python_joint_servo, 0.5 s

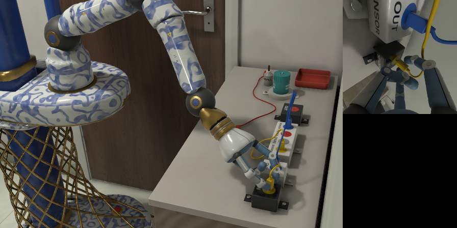R joints 6 60 -23 87 -13 -19 35, 724 -285 57, 72 -37 -59, 51 -29 81, 28, tips 0 28 103, 17 10 146, -16 10 146. Torso joints 534. Base. Camera 796 -1103 712, -30 82 -49, 95 31 -6
arm.servo_j([0.111, 1.041, -0.393, 1.525, -0.231, -0.328, 0.611])
arm.gripper.move(0.028)
arm.move_thumb(0.000, 0.028, 0.103)
arm.move_index(0.017, 0.010, 0.146)
arm.move_middle(-0.016, 0.010, 0.146)
torso.move(0.534)
base.move(0.000, 0.000, 0.000)

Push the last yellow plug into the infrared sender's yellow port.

arm.servo_j([0.107, 0.988, -0.392, 1.530, -0.258, -0.285, 0.595])
arm.gripper.move(0.029)
arm.move_thumb(0.000, 0.028, 0.102)
arm.move_index(0.017, 0.009, 0.146)
arm.move_middle(-0.016, 0.009, 0.146)
